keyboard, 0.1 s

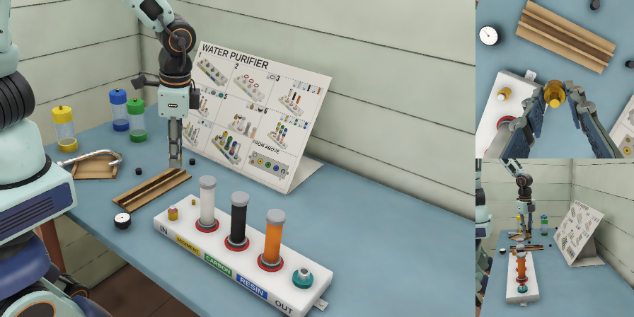R -122 493 816, -4 100 7, -2 -7 100, 30. Base. Camera 1471, 2 52 85, 100 -4 0

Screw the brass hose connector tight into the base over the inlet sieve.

> d1 f5 s22 k1 x10
